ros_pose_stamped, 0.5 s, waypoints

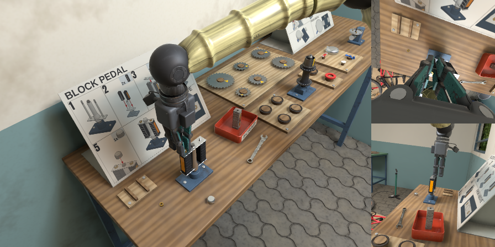R 755 -161 147, -1 0 -100, -41 -91 1, 9. Camera 525 294 667, 31 -68 -66, -93 -37 -6
pose: {position: {x: 0.7550, y: -0.1610, z: 0.1472}, orientation: {x: 0.978, y: -0.210, z: -0.003, w: 0.003}}
gripper: {position: 0.0094}

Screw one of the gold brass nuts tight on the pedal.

pose: {position: {x: 0.7564, y: -0.1549, z: 0.1509}, orientation: {x: 0.999, y: -0.032, z: -0.003, w: 0.003}}
gripper: {position: 0.0244}
